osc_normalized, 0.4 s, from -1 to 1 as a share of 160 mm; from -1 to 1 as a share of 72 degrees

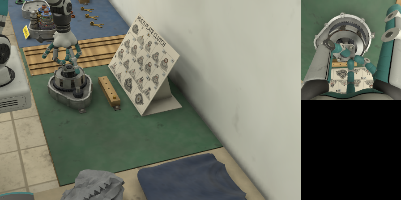R 365 274 937, 2 -5 -100, 87 49 -1, 17, tips 0 -16 132, 105 -34 136, 10 12 132, -10 14 132, -104 -34 136. Base. Camera 62 -1268 1859, 34 74 -58, 92 -38 6

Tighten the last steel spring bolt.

[0.082, -0.004, -0.006, -0.002, 0.016, -0.378, 0.78, 0.000, 0.000, 0.000, 0.019, -0.004, -0.020, 0.000, 0.000, 0.000, 0.000, 0.000, 0.000, -0.023, -0.010, -0.020, 0.000, 0.000, 0.000]
